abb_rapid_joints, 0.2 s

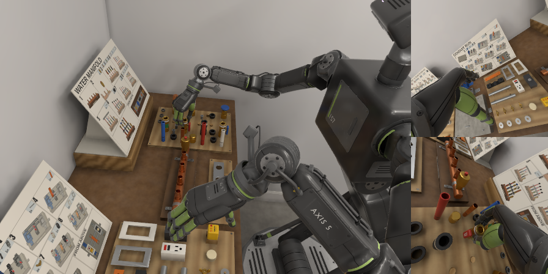R joints 29 43 -11 77 68 -75 -44, 530 -375 862, 0 -1 -100, 75 66 -1, 20, tips 15 29 125, 23 64 125, 6 65 126, -10 40 61, -21 39 55. L joints 74 59 -50 107 64 -90 39, 519 298 1113, 0 0 -100, -100 0 0, 96, tips 15 12 123, 21 -106 124, 4 -106 125, -13 -107 122, -28 -104 102. Torso joints 450. Base. Camera 584 650 1635, -11 -76 -64, -99 8 8
T_ROB_R: MoveAbsJ [29.0,42.9,-10.7,76.7,68.4,-74.8,-43.7], vmax, fine, tool0;
T_ROB_R: g_MoveTo 20.4;
T_ROB_R: Set_thumb [15.0,29.1,124.5];
T_ROB_R: Set_index [23.5,64.4,125.4];
T_ROB_R: Set_middle [5.7,64.7,125.6];
T_ROB_R: Set_ring [-9.7,39.9,61.3];
T_ROB_R: Set_little [-20.7,39.2,55.2];
T_ROB_L: MoveAbsJ [74.3,58.6,-49.7,106.7,64.3,-90.0,38.7], vmax, fine, tool0;
T_ROB_L: g_MoveTo 96.0;
T_ROB_L: Set_thumb [15.0,12.0,123.1];
T_ROB_L: Set_index [21.1,-105.6,124.2];
T_ROB_L: Set_middle [4.0,-106.2,125.3];
T_ROB_L: Set_ring [-12.6,-106.9,121.5];
T_ROB_L: Set_little [-28.1,-104.4,102.2];
Set_torso [449.6];
Set_base [0.0,0.0,0.0];

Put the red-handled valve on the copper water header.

T_ROB_R: g_MoveTo 5.4;
T_ROB_R: Set_thumb [16.6,42.7,120.4];
T_ROB_R: Set_index [22.5,57.8,123.5];
T_ROB_R: Set_middle [5.6,57.6,123.2];
T_ROB_R: Set_ring [-9.8,40.0,59.3];
T_ROB_R: Set_little [-19.9,38.9,54.6];
